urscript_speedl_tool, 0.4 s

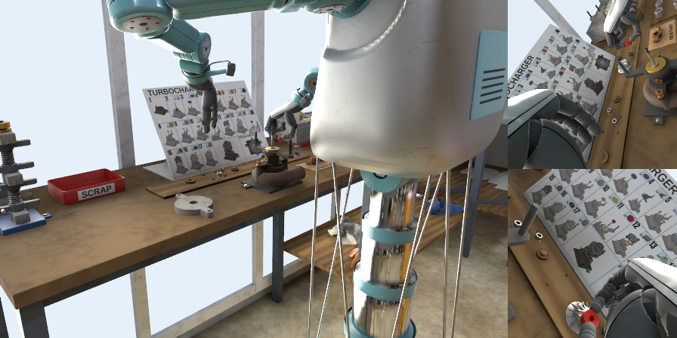R 87 309 1311, 0 100 0, -88 0 47, 6, tips 18 32 106, 18 61 108, 6 44 65. L -115 204 1033, 0 100 -1, -3 -1 -100, 50, tips 15 -14 124, 24 -79 125, 7 -79 125. Base. Camera 406, 0 30 95, 100 0 0

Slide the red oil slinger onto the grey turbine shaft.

speedl(in_tool([0.235, -0.056, -0.124, -0.01, -0.01, -0.59]), a=5) # right
rq_move(250) # right
set_thumb([0.000, 0.000, 0.000]) # right
set_index([0.000, 0.000, 0.000]) # right
set_middle([0.000, 0.000, 0.000]) # right
speedl(in_tool([0.000, 0.000, 0.000, 0.00, 0.00, 0.00]), a=5) # left
rq_move(121) # left
set_thumb([0.000, 0.000, 0.000]) # left
set_index([0.000, 0.000, 0.000]) # left
set_middle([0.000, 0.000, 0.000]) # left
set_base([0.000, 0.000, 0.000])
